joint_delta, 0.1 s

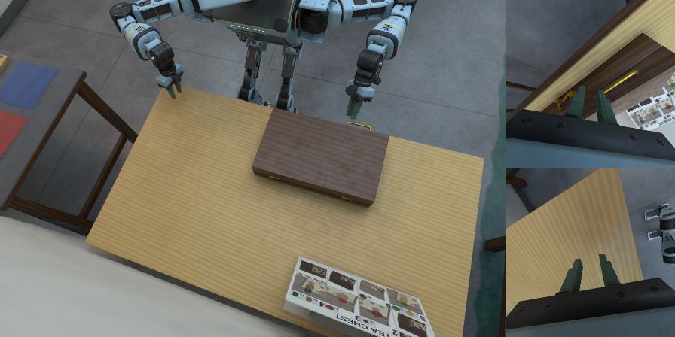R joints 128 58 -86 123 87 -91 -15, 473 -251 90, 18 0 -98, -97 17 -18, 32. L joints 125 120 -90 137 79 -53 -33, 374 489 86, 64 -3 -77, 62 61 49, 22. Torso joints 309. Base. Camera 1070 459 1222, -30 -22 -93, -33 94 -11

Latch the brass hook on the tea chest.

L496484518493542465556500 B500500500
